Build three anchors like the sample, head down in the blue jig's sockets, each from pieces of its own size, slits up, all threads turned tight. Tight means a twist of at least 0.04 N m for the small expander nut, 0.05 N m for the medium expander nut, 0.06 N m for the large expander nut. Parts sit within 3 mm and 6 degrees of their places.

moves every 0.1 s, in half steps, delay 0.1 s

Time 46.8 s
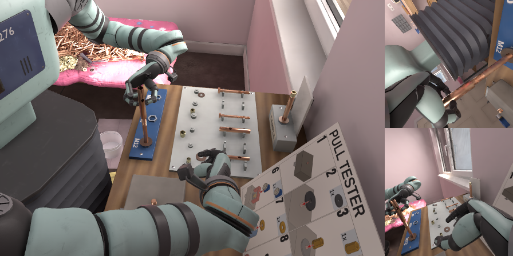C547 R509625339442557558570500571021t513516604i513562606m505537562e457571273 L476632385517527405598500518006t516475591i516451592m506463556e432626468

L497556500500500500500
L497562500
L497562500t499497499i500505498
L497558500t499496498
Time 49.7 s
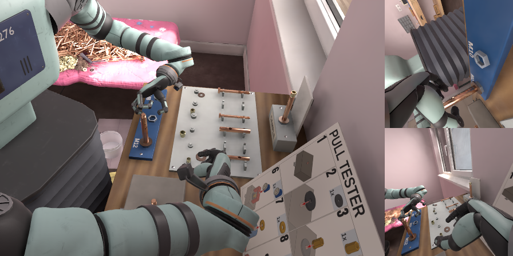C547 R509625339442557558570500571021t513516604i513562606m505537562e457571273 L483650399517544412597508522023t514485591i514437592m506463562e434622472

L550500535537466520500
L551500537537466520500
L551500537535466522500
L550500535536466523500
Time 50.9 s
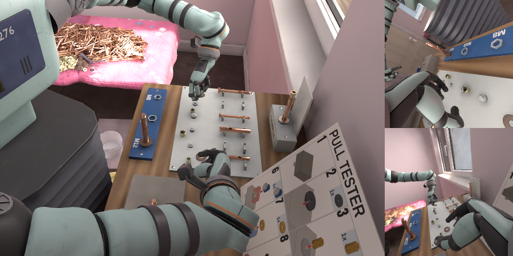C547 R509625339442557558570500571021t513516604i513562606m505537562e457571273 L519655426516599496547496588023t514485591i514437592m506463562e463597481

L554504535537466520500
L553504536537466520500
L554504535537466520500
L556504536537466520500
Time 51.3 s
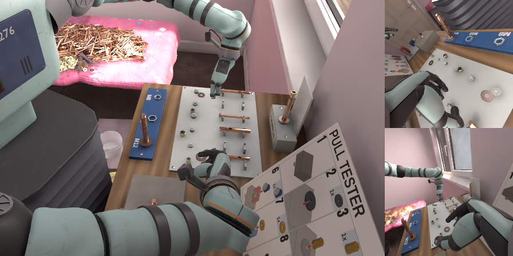C547 R509625339442557558570500571021t513516604i513562606m505537562e457571273 L531657435496597525525476594023t514485591i514437592m506463562e477592475

L553504536537468520500
L549504531534470517500
L535502522527478513500
L521500512516486508500
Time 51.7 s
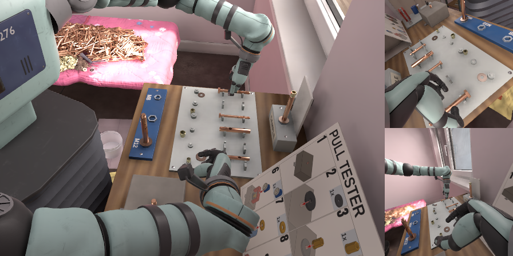C547 R509625339442557558570500571021t513516604i513562606m505537562e457571273 L541658443475586545509456589023t514485591i514437592m506463562e489593465

L508498504508494504500
hold
hold
L497504500t500497500i500503500
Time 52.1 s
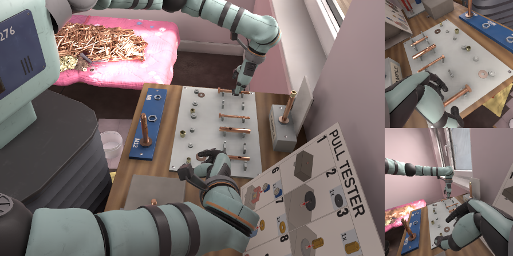C547 R509625339442557558570500571021t513516604i513562606m505537562e457571273 L543658444472584547507453588023t514485591i514437592m506463562e491593462

L499512498t500494500i500505500
L499520498t500495500i500505500
L499526498500502497500i500504500
L496526498
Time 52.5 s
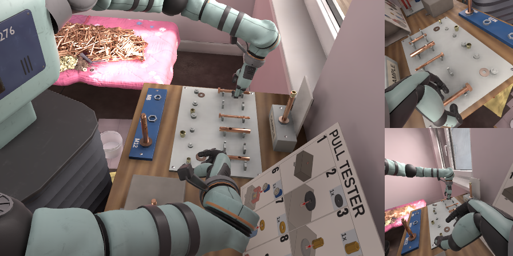C547 R509625339441557558570500571021t513516604i513562606m505537562e457571273 L543663444473584547508453588015t514480591i514442592m506463562e491596461

L496522498t500499500
L497512500t500501499i500502499
L499504498t500498499i501505499m500500498
Lt500501500i500501500m500500501
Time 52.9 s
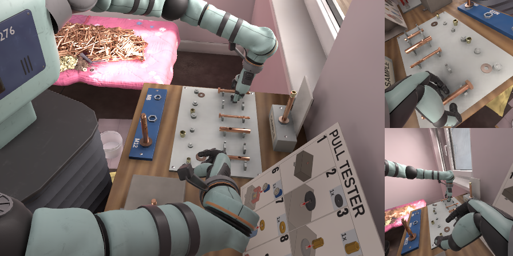C547 R509625339442557558570500571021t513516604i513562606m505537562e457571273 L543667444473584547508453588013t514479590i515445591m506463561e491598459

Lt500498500i500501500m499500500
Lt500500501i499497501m500500501
Lt500499500m500500501
Lt500498500i500502501
Lt501495500i501505500
hold
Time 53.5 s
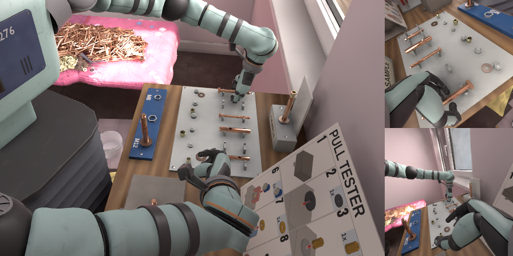C547 R509625339442557558570500571021t513516604i513562606m505537562e457571273 L543667444474584547508453588009t514476591i515447592m505463562e492598459

Lt501496500i501505500
Lt500498500i500505500
Lt500498500i500505500
Lt500503500i501505500
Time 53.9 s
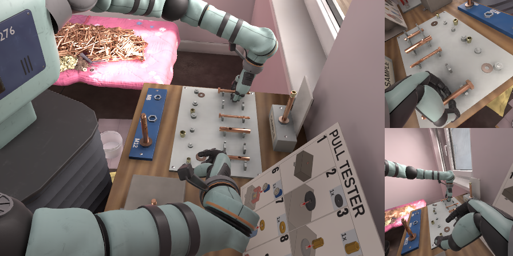C547 R509625339442557558570500571021t513516604i513562606m505537562e457571273 L543667444474584547508453588002t515473591i515452592m505463562e491598459

hold
Lt500498498i500502498m500500499
Lt500494498i500503497m500500498
Lt501492497i501504496m500500497
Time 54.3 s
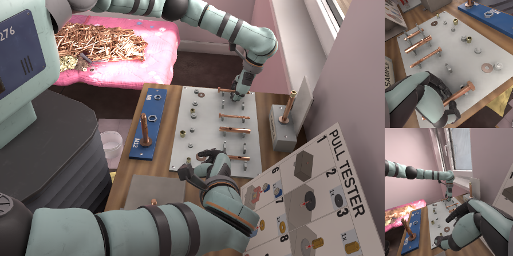C547 R509625339441557558570500571021t513516604i513562606m505537562e457571273 L543667444474584547508453588002t515473590i516455591m506463562e491598459

L497492500t501494498m500500497
L497486500t501494498i501506498m500500497
L496478498m500500497
L496472498
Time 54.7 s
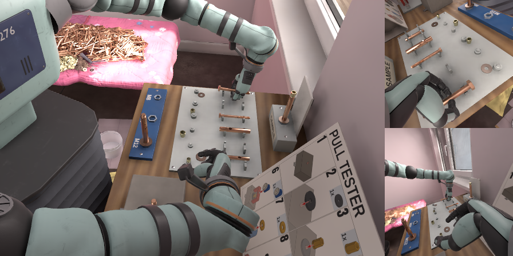C547 R509625339441557558570500571021t513516604i513562606m505537562e457571273 L543665444474584547508453588000t515472590i516455592m506463558e491597460

L497472500i501506497m500500497
L497476500
hold
Lm500500498
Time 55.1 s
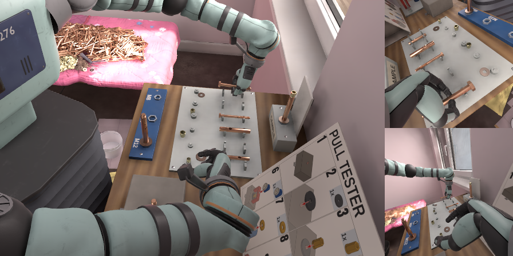C547 R509625339442557558570500571021t513516604i513562606m505537562e457571273 L543661444474584547508453588000t515472590i516455592m506463555e491595462

hold
hold
L487494495495504494500m500499499
L473490490489510488500
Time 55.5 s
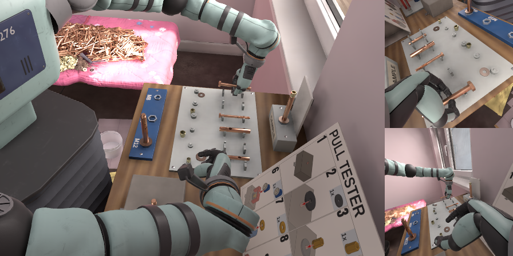C547 R509625339441557558570500571021t513516604i513562606m505537562e457571273 L542661443476585546508454588001t515472590i516455592m506463553e490595463

L454488481480516480500
L440486474472522471500
L431484469467526467500e416488565
L428484468464528467500e408500556
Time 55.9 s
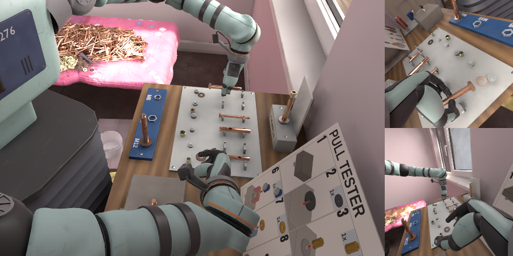C547 R509625339441557558570500571021t513516604i513562606m505537562e457571273 L532659438500595531515469594001t515472590i516455592m506462553e475591477

L428486468464528464500
L428486468464528464500
L428488468463530465500
L428488468464530464500
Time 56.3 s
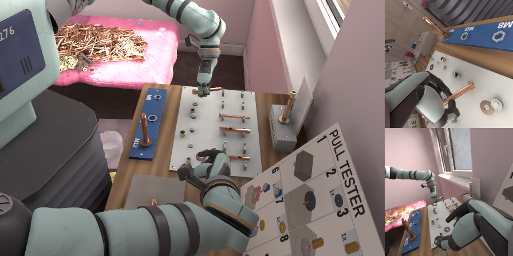C547 R509625339441557558570500571021t513516604i513562606m505537562e457571273 L517657429530595502530489595001t515472590i516455592m506462553e452595485

L429490470466528466500
L430490471466528466500
L431490469464528464500
L431492469464528464500
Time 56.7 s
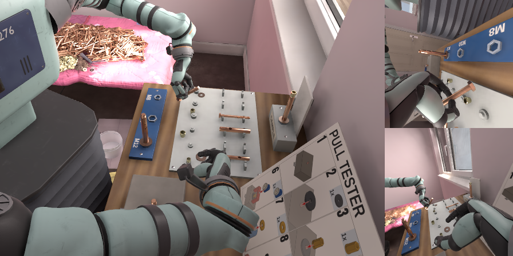C547 R509625339441557558570500571021t513516604i513562606m505537562e457571273 L503654422552580469549502587001t515472590i516455592m506462553e428607482

L432492467467528464500
L432492467467530464500
L433494469466530466500
L438494468466528466500
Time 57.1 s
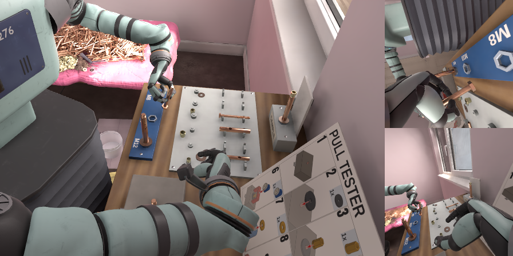C547 R509625339441557558570500571021t513516604i513562606m505537562e457571273 L488652414560552440567507574001t515472590i516455592m506462553e410615473

L449498473472524471500
L460504479479518478500
L476506487489510488500
L489506495497506495500
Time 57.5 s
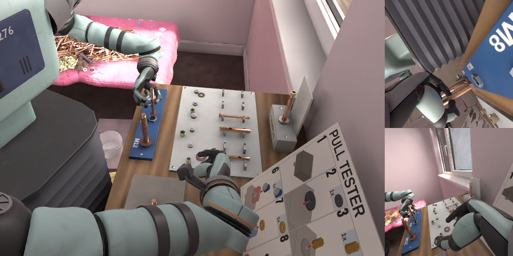C547 R509625339442557558570500571021t513516604i513562606m505537562e457571273 L480652409559531425577506563001t515472590i516455592m506462553e404619467

hold
hold
hold
L497498500501502502500
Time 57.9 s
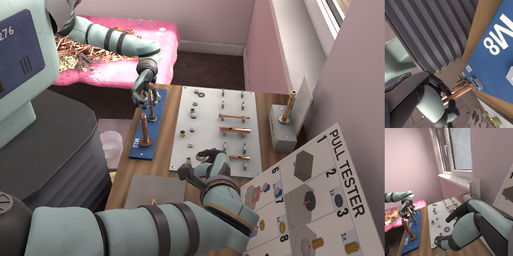C547 R509625339441557558570500571021t513516604i513562606m505537562e457571273 L480653409558531424578505562001t515472590i516455592m506462553e405619467

L497500500500504503500
L499502498500504503500
L499502498500504503500
L497502500
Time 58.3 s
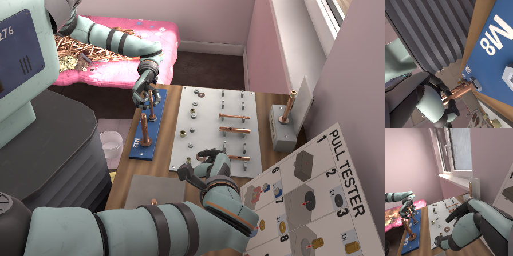C547 R509625339442557558570500571021t513516604i513562606m505537562e457571273 L480654409555531423580507560001t515472590i516455592m506462553e407619468

L497504500
L497504500
L497504500
L497502500
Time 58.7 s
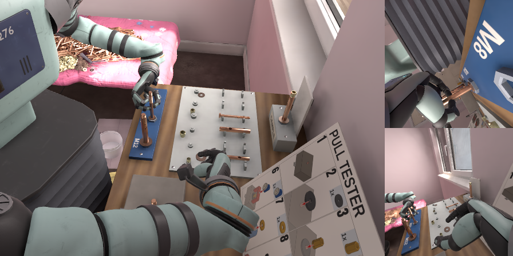C547 R509625339442557558570500571021t513516604i513562606m505537562e457571273 L480656409554531422580507559001t515472590i516455592m506462553e407620468

L497502500
hold
hold
L499498498500504500500t501496498i501504497
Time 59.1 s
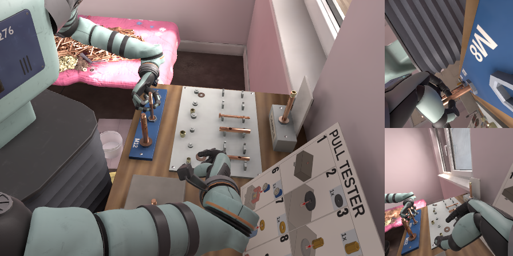C547 R509625339442557558570500571021t513516604i513562606m505537562e457571273 L479656409554532422580507559001t514472590i516455592m506462553e407620467

L500498500500506500500t500499499i500502499
L498498501500506500500t500501500i500499500
L497498500500508500500t500501500i500499500
L497498500500508500500t500502500i500498500
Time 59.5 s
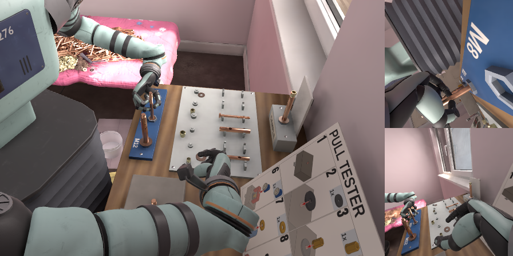C547 R509625339442557558570500571021t513516604i513562606m505537562e457571274 L479656409550532420583508555003t514473590i516454592m506462553e410620469

L499496498502506499500t501503500i500498500
L499496498502508499500t500506501i499493500m500500501
L497496500500508500500t499509501i498487500m500501505
L495494506t499513501i498483499m500502506
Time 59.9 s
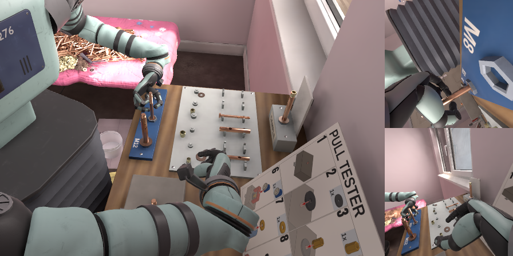C547 R509625339442557558570500571021t513516604i513562606m505537562e457571273 L479656409546532417586507550013t514480591i515447592m506463554e413619470

L489490513t498509500i498487499m500501506
L487476519501500502500t500504499m500500505
L489458523505498506500t500500499
L503434508511492519500
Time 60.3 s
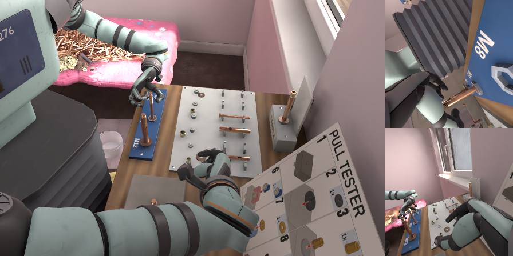C547 R509625339442557558570500571021t513516604i513562606m505537562e457571273 L478651413545535418586509551027t513488591i513434591m506464561e411614474

L518418484517486530500
L532424465520482538500
L539440455523478542500
L541466454524478544500
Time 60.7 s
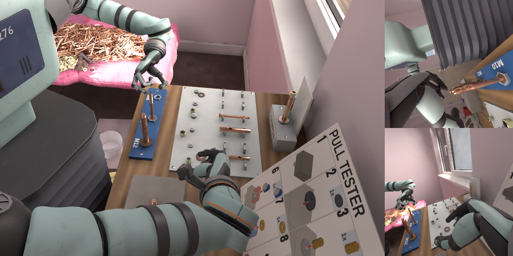C547 R509625339442557558570500571021t513516604i513562606m505537562e457571273 L484637408542559431574522564026t513487590i513434591m506464562e420605482

L537488456524478547500
L539498458524476547500
L539502458525476546500
L539504458527478547500
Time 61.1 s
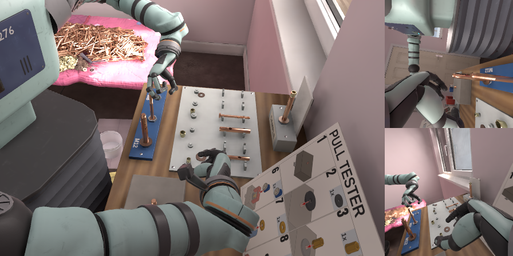C547 R509625339442557558570500571021t513516604i513562606m505537562e457571273 L492637399526583451552531580026t513487590i513434591m506464562e442597486

L539504455527478547500
L540504456528476546500
L541506458528476546500
L542506460527476547500
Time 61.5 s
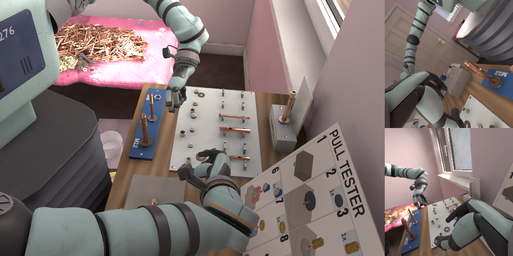C547 R509625339442557558570500571021t513516604i513562606m505537562e457571273 L501640390500596472527527592026t513487590i513434591m506464562e469588481

L542508460525476546500
L540524459526478543500
L538544460526480543500
L535568463524480540500
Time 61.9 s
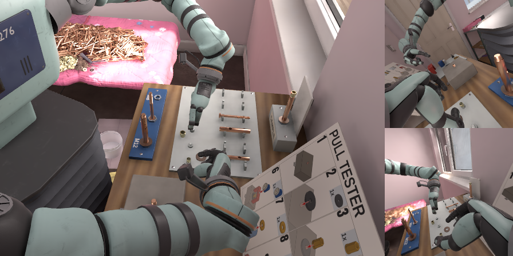C547 R509625339442557558570500571021t513516604i513562606m505537562e457571273 L509646382469594489503513599026t513487590i513434591m506464562e485593468

L530582466520482535500
L521568475515486524500
L513546483510492515500
L504522492505496506500
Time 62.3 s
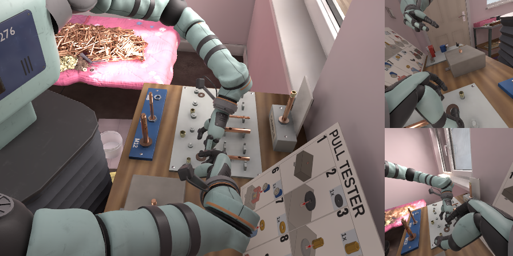C547 R509625339442557558570500571021t513516604i513562606m505537562e457571273 L514661376450587495492501600026t513487590i513434591m506464562e492603456

hold
hold
hold
hold
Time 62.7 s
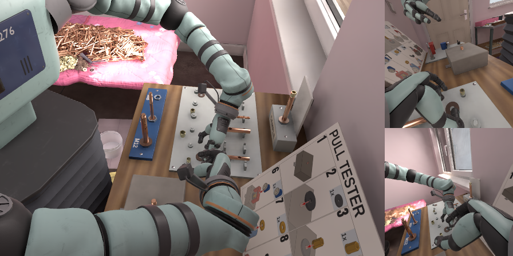C547 R509625339442557558570500571021t513516604i513562606m505537562e457571273 L514662376450586495491500600026t513487590i513434591m506464562e492604455

hold
L497502500
L498510501
L500518500
L499524498
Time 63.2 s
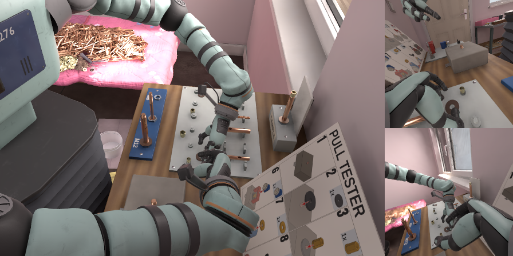C547 R509625339442557558570500571021t513516604i513562606m505537562e457571273 L515665376450586495491500600026t513487590i513434591m506464562e492605454

L499524498
L499520498502500499500
L497512500
L497504500
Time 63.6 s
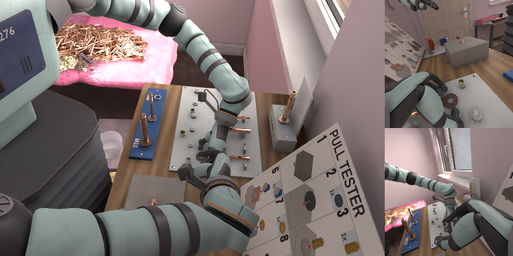C547 R509625339442557558570500571021t513516604i513562606m505537562e457571273 L515669376450587496491500600026t514487590i513434591m506464562e491608453

hold
hold
hold
Lt500496500i500505501
hold
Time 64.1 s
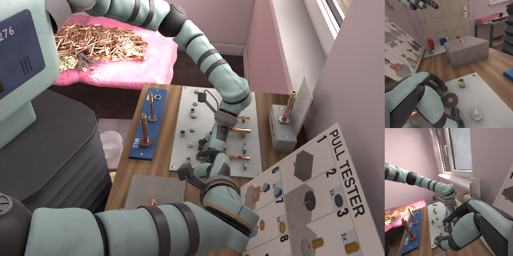C547 R509625339442557558570500571021t513516604i513562606m505537562e457571273 L515670376450587496491500600026t514487590i514434591m506464562e491608453

Lt500496500
Li500505500
Li500505500
Lt500498500
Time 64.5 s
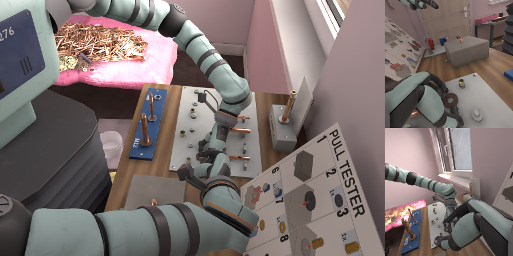C547 R509625339442557558570500571021t513516604i513562606m505537562e457571273 L515670376450587496491500600019t514483590i514440591m506464562e491608453

Lt500497500i501504500
Lt500496501i501504501
Li501504501
Lt499500500i499500500
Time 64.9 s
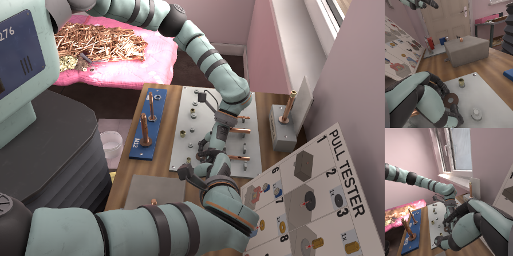C547 R509625339442557558570500571021t513516604i513562606m505537562e457571273 L515670376450587496491500600015t515481591i515444592m506464562e491608453

Lt499497499i500502499m500500499
Li500503498m500500497
L497498500t500496499i501504499
L497494500m500500497
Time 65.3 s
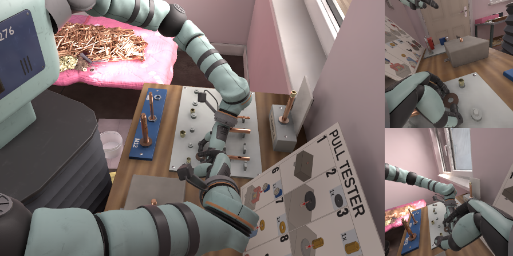C547 R509625339442557558570500571021t513516604i513562606m505537562e457571273 L515670376450587496491500600015t515481591i514443591m506463560e491608453

L497488500m500500497
L497480500
L497476500t499499499i500503499m500500498
L497478500
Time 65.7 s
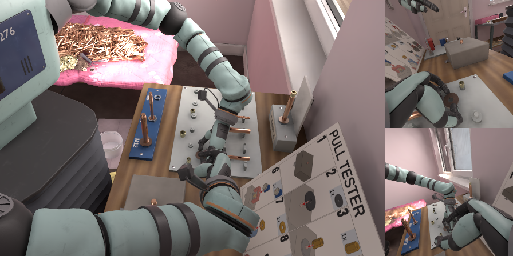C547 R509625339442557558570500571021t513516604i513562606m505537562e457571273 L515667376450587496491500600015t515480591i515443592m506463557e491606454

L497484500
Lm500500501
hold
hold
L489484508500502500500
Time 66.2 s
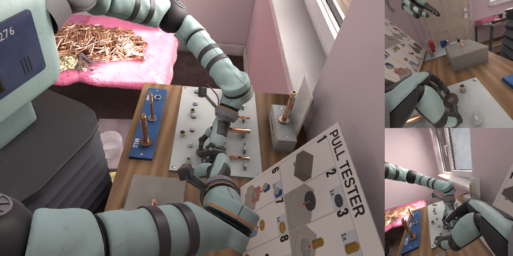C547 R509625339442557558570500571021t513516604i513562606m505537562e457571273 L515665376450587496491500600015t514480591i514443592m506463557e492605454

L477472519500508500500
L460456534500516500500
L448440545498520501500
L438434554498524501500t500498499i500504498
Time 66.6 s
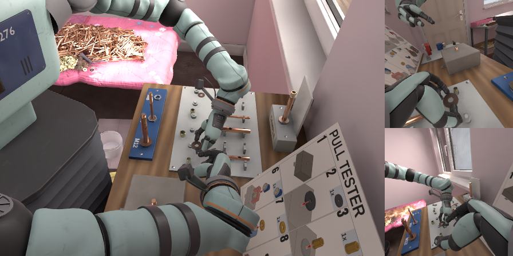C547 R509625339441557558570500571021t513516604i513562606m505537562e457571273 L509658382450587500499500600015t514480591i514443592m506463557e489598462

L433436561498528501500m500500499
L429440563498530501500i501505498
L428446564498530501500t500497499m500499498
L426454568498530501500
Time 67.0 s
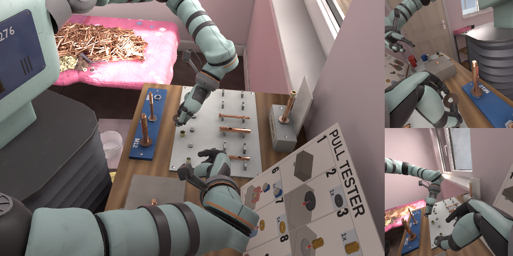C547 R509625339441557558570500571021t513516604i513562606m505537562e457571273 L494645396452587509520501598015t514480591i514443592m506463556e483584473

L427464567500530503500e472428530
L438480554500526503500m500500499e480440520
L453492541501520502500
L472500523501512502500
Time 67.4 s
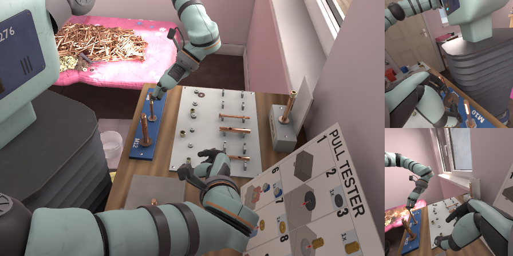C547 R509625339442557558570500571021t513516604i513562606m505537562e457571273 L481640409454587517538502592015t514480591i514443592m506462555e478570478

L487504509t500498498
Lt500499499i500503499m500500501
hold
L497498500m500500502
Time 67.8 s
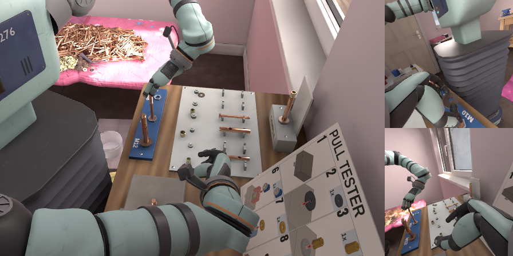C547 R509625339441557558570500571021t513516604i513562606m505537562e457571273 L478640411454587519542502591015t514480591i514443592m506463555e477570478

hold
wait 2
L497498500
L497500500499500498500
L497502500500500497500
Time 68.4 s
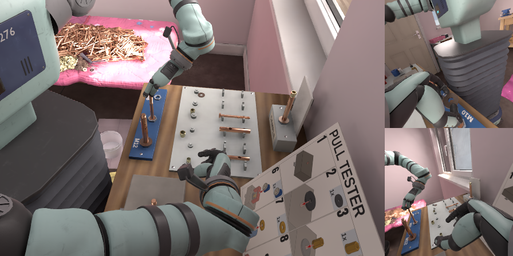C547 R509625339442557558570500571021t513516604i513562606m505537562e457571273 L478641411455587519542502591015t514480591i514443592m506463556e477570478

L496502501
L494504499
L497504500
L499504498
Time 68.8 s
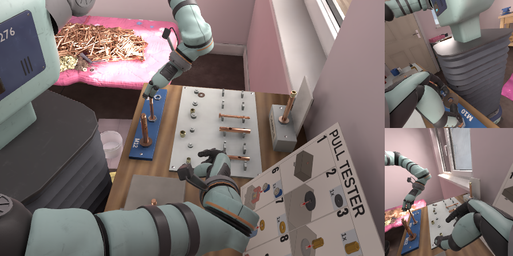C547 R509625339442557558570500571021t513516604i513562606m505537562e457571273 L478642412455587519542501591015t514480591i514443592m506463556e477571478

L497502500
L497500500
hold
hold
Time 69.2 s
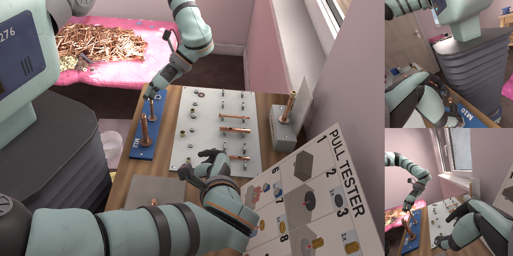C547 R509625339442557558570500571021t513516604i513562606m505537562e457571273 L478643411455587519542501591015t514480591i514443592m506463556e477572478

L497502500
L497510500499500498500
L497526500
L497540500
